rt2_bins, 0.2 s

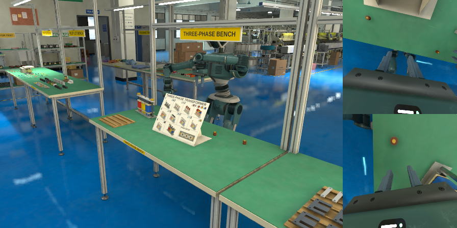R 405 -270 893, 0 -1 -100, 91 41 0, 40. L 421 123 1124, 0 0 -100, 0 -100 0, 43. Base. Camera 1843 1436 1506, -63 -72 -30, -75 66 0

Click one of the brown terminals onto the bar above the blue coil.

0 113 155 112 128 128 148 163 128 128 128 128 128 128 155 128 128 128
